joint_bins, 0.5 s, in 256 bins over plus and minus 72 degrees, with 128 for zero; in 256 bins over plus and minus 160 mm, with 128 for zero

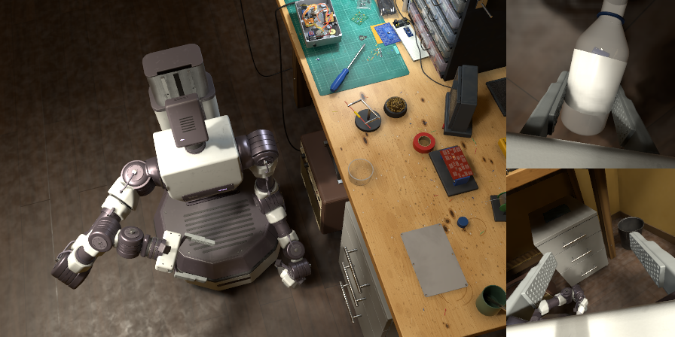R joints 81 47 -27 134 -67 6 -60, 445 -44 819, 39 88 -29, 91 -41 -1, 104. L joints -3 -1 16 67 -11 -76 25, 285 235 15, -19 -11 -97, -50 86 0, 53. Torso joints 252. Camera 1129 65 2459, -50 5 -86, 23 97 -8

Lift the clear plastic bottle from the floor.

128 128 128 128 128 128 128 255 130 132 114 130 123 123 121 122 128
